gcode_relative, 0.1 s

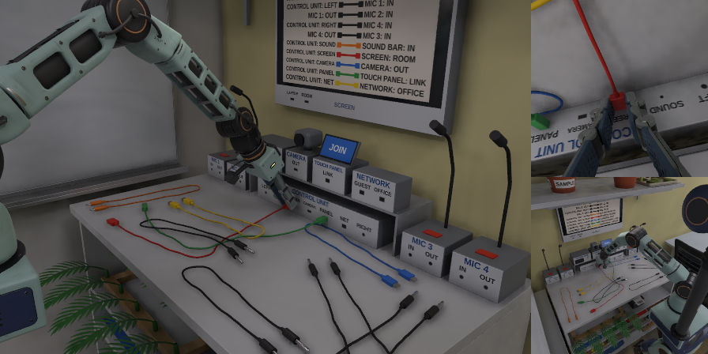R 756 155 863, 57 0 -82, 0 100 0, 19. Base. Camera -4 -707 1309, 59 74 -32, 78 -62 0

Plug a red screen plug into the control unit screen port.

G91 G1 X0.0 Y0.0 Z0.0 A0.0 B0.0 C0.0 S36.1
